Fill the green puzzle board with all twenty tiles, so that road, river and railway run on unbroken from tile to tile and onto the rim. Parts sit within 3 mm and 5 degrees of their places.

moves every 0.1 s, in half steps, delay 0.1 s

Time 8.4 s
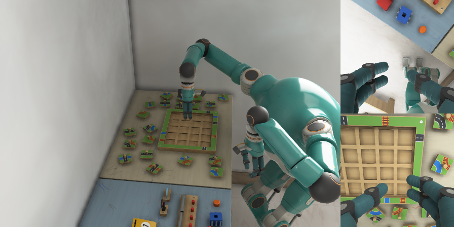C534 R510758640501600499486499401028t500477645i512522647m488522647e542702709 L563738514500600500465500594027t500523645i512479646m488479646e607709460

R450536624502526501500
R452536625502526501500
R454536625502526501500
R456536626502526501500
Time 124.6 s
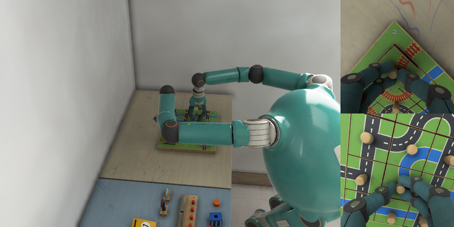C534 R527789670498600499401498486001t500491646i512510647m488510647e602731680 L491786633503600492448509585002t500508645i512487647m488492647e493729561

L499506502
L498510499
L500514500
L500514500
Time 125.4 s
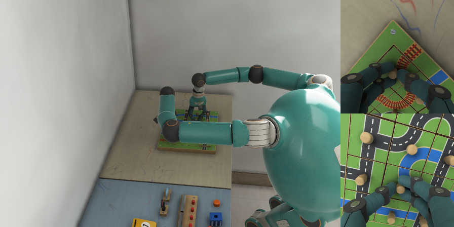C534 R527789670498600499401498486001t500491646i512510647m488510647e602731680 L491790634503599488448512585001t500508645i512487647m488492647e494731565

hold
Rt500503499i500497499 Lt500499500i500504499m500499500
R500502500t500495500i500505500m500504500 Li500501500m500499500
Rt500480500i500518500m500518500 Lt500501500i500499500
R500500500t500476500i500522500m500522500 Lt500503500i500498500m500498500
R500494500t500475499i500523499m500523499 L500496500t500504500i500497500m500497500
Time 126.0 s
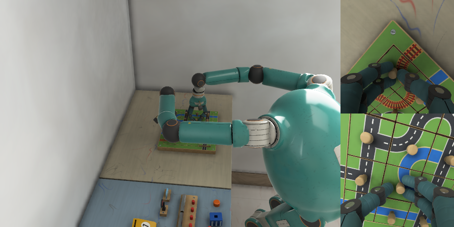C534 R527789670498600499401498486030t500476646i512523647m488524647e602731680 L491790634503599488448512585003t500508645i512485648m488491647e494731565

R500476500t500480498 L500478500t500505500i500496499m500495500
R502460501t500491499 L500460500500502500500t500514500i500489499m500487500
R510450500t500498500 L501450498504514501500t500520500i500482499m500481500
R524448500501500498500 L501446498509530501500t500524500i500478500m500477500
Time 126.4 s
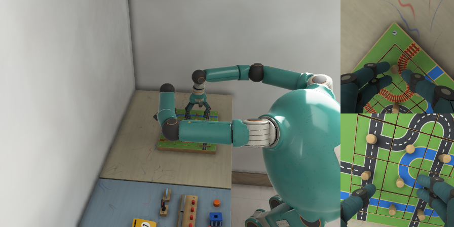C534 R527784670498600499401498486061t500459645i512537647m488538646e602729680 L491784633502599488450511586021t500518645i512478647m488482647e494729565

R544446500t500502500e530468534 L500444500510552500500i500486500
R562442500500500497500t500501500 L500446500511574498500i500494500
R566426501500500497500 L500442500511590495500
R563418498501500496500 L501440498509600494500
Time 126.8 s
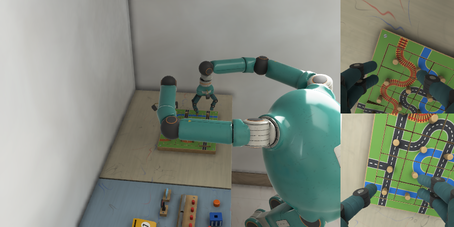C534 R540769670499600500401499486060t500461645i512538646m488538646e611721689 L491771633499600497501503600059t500538645i512462647m488463647e493723560

R547436499 L500444500505594496500
R529464501 L498452499501580498500
R513486499 L499468502500556500500
L500480500500536500500
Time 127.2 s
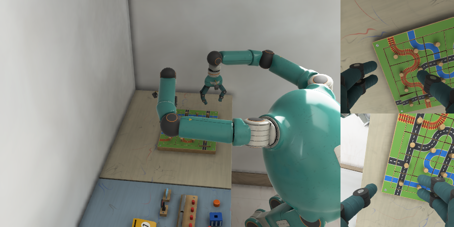C534 R547759670500600500401500486060t500461645i512538646m488538646e615716692 L491760634500600500556500583059t500539645i512462647m488463647e493719559

L500492500
R500500500 L498498499500504500500
L500500500
hold
L503502500t500496500i500504500m500504500
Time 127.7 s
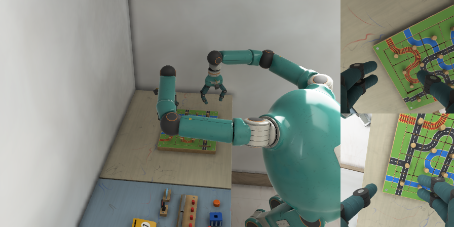C534 R547759669500600500401500486060t500461645i512538646m488538646e615716692 L491759633500600500562500578059t500539645i512462647m488463647e493718560

L513506499t500488500i500512500m500512500
L528514495t500488500i500512500m500512500e499500494
L550524492t500488500i500513500m500512500e499502492
L570534489t500497499i500503499m500502499
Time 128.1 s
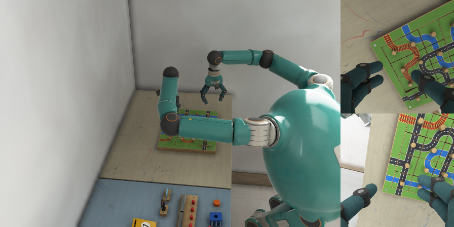C534 R547759670500600500401500486060t500461645i512538646m488538646e615716692 L497762632500600500562500578035t500526645i512474647m488474647e493718558

L587542486t500498500i500503500m500503500
L597546486t500498500i500502500m500502500
L602548485i500503500
L599546485t500499500i500501500m500501500
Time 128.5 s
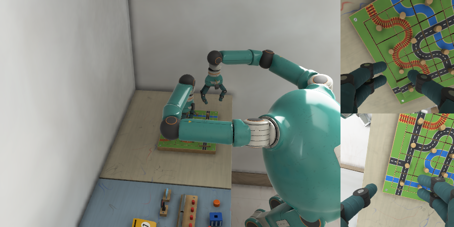C534 R547759669500600500401500486060t500461645i512538646m488538646e615717692 L514770629500600500562500579030t500524645i512477647m488477647e492722557

L588546487t500498500i500502500m500502500
L575544488t500499500i500501500m500501500
L555534493
L532522496t500501500
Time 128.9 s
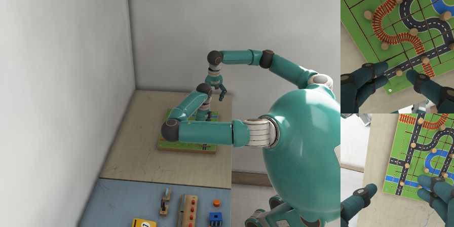C534 R547759669500600500401500486060t500461645i512538646m488538646e615717692 L533781626500600500562500579027t500522645i512478647m488478647e493729562

L514510498
hold
L500500500
hold
L500502500497502500500t500496500i500504500m500504500
L502508504484502506500i500505500m500505500
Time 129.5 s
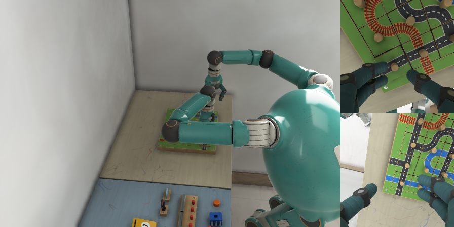C534 R547759669500600500401500486060t500461645i512538646m488538646e615717692 L535782626500600500562500579028t500523645i512478647m488478647e494730563

L503516507473500510500t500496500i500505500m500505500
L501524506478500506500t500496500i500505500m500505500
L498530499490500503500t500496500i500505500m500505500
L499524494t500496500i500505500m500505500
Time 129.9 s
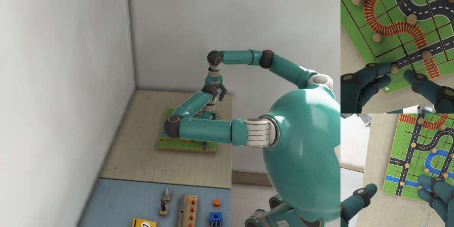C534 R547759670500600500401500486060t500461645i512538646m488538646e615717692 L536785626496599486562514577017t500518645i512484647m488484647e496731572

L500514497t500496500i500505500m500505500
Lt500496500i500505500m500505500
Lt500496500i500506500m500505500
Lt500496501i500500499m500505500
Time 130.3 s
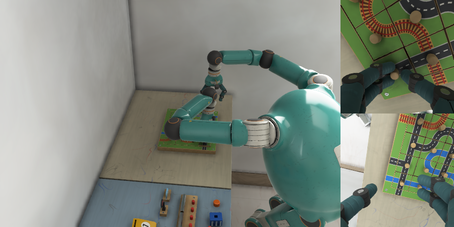C534 R547759669500600500401500486060t500461645i512538646m488538646e615717692 L535789626495599485562515577006t500513645i512490647m488490647e496733572

Lt500496500i500499499m500500499
L502498501t500498499i500504499m500502499
L500496500i500505499
L500488500i500506499m500503499
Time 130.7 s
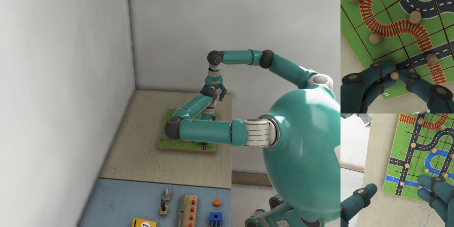C534 R547759669500600500401500486060t500461645i512538646m488538646e615717692 L535789626495599485562515577003t500511646i512490647m488491647e496733572

L501482498t500498499i500504499
L501486498
L500494500
hold
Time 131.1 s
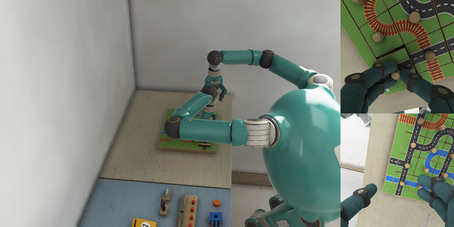C534 R547759669500600500401500486060t500461645i512538646m488538646e615717692 L536786626495599485562515577003t500512646i512492647m488492646e496732572

hold
L496500495515496493500
L493500493528494488500
L495504494521496491500
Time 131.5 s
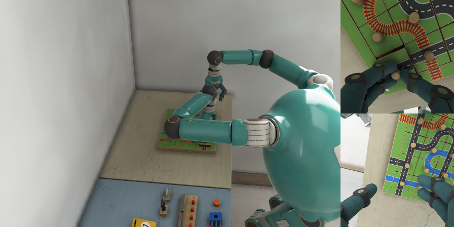C534 R547759670500600500401500486060t500461645i512538646m488538646e615717692 L535786625498600492561507579003t500512646i512492647m488492646e494732564

L500510497
L502514501e497498493
L500514500e500498497
L498512499
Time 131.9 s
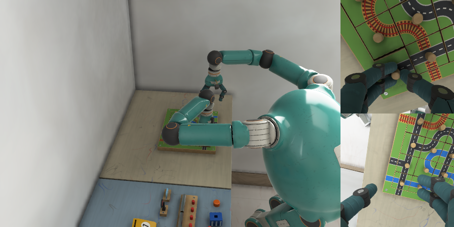C534 R547759670500600500401500486060t500461645i512538646m488538646e615716692 L535788625502600498560500580003t500512646i512492647m488492646e494732562

L501514498
hold
hold
L501500498
L501494498
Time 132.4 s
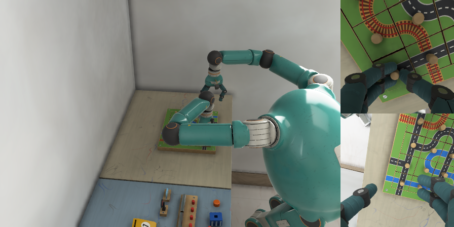C534 R547759669500600500401500486060t500461645i512538646m488538646e615716692 L535789625501600499560500580002t500511645i512491647m488492646e494732562

L500486500500500500500
L500484500
L500490500
L500496500
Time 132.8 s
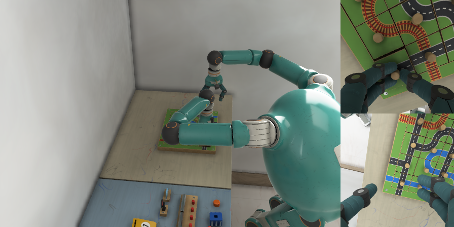C534 R547759669500600500401500486060t500461645i512538646m488538646e615716692 L535787625502600499560500580002t500511645i512492647m488492646e494731562

hold
hold
L500502500500498503500
L499506502502498504500
L499510502502500504500
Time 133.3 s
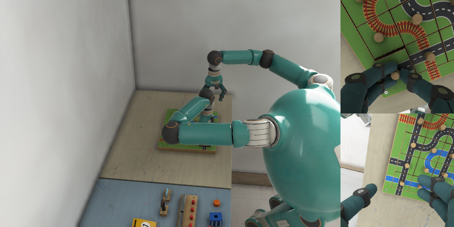C534 R547759669500600500401500486060t500461645i512538646m488538646e615716692 L535787625500600499560501580002t500511645i512492647m488492646e494731562

L500514500
L500514500
L500514500
L501510498
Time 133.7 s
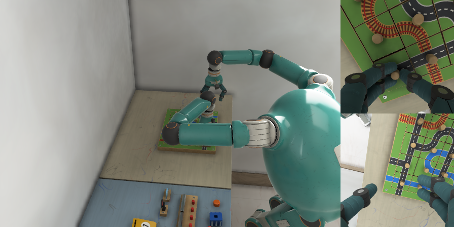C534 R547759669500600500401500486060t500461645i512538646m488538646e615716692 L535789625499600500560501580002t500511645i512491647m488492646e494732562

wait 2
L501502498
L501494498
L500488500
L500484500
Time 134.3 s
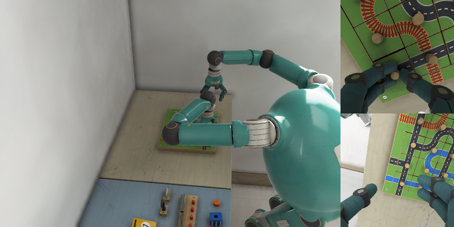C534 R547759670500600500401500486060t500461645i512538646m488538646e615716692 L535788625499600500560501580002t500511645i512492647m488492646e494732562

hold
L500496500
hold
hold
L500502500
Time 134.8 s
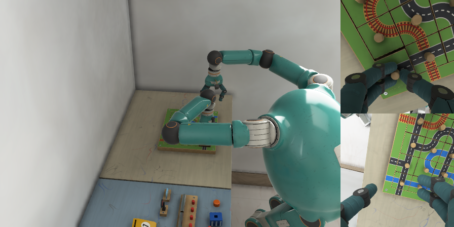C534 R547759669500600500401500486060t500461645i512538646m488538646e615716692 L535786625499600500560501580002t500511645i512492647m488492646e494731562

L499504502500498497500
L499510502
L498514499
L501514498
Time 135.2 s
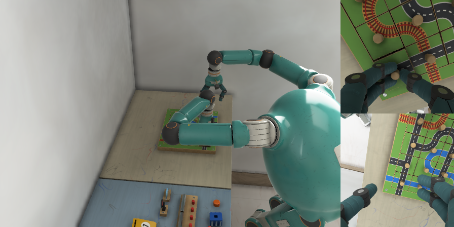C534 R547759669500600500401500486060t500461645i512538646m488538646e615716692 L535788625500600499559500581002t500511645i512492647m488492646e494732562

L500512500
L500510500
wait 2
L501502498
L501494498
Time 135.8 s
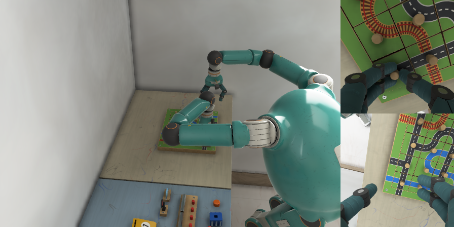C534 R547759669500600500401500486060t500461645i512538646m488538646e615716692 L535789625500600500559500581002t500511645i512491647m488492646e494733562

L500488500
L500484500
L500488500
hold
